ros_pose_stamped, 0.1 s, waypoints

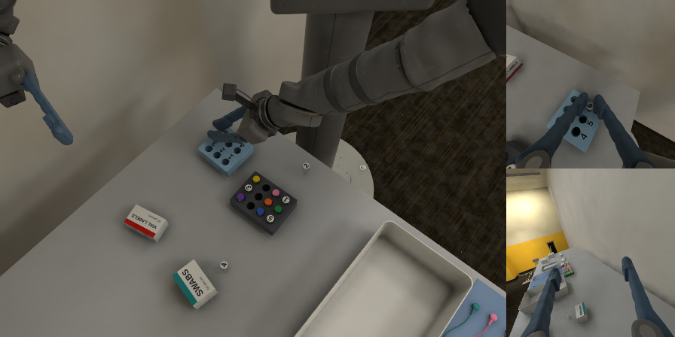R 489 -493 363, 91 41 -7, 41 -91 -7, 124. L 255 -277 57, -24 -69 -69, -94 33 0, 12. Camera 737 -156 790, -47 -5 -88, -1 100 -5
right_pose: {position: {x: 0.4891, y: -0.4933, z: 0.3631}, orientation: {x: -0.720, y: -0.129, z: -0.660, w: 0.170}}
right_gripper: {position: 0.1240}
left_pose: {position: {x: 0.2553, y: -0.2769, z: 0.0568}, orientation: {x: 0.530, y: -0.750, z: 0.229, w: 0.322}}
left_gripper: {position: 0.0124}

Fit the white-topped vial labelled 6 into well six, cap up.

left_pose: {position: {x: 0.2553, y: -0.2769, z: 0.0507}, orientation: {x: 0.530, y: -0.750, z: 0.229, w: 0.322}}
left_gripper: {position: 0.0003}
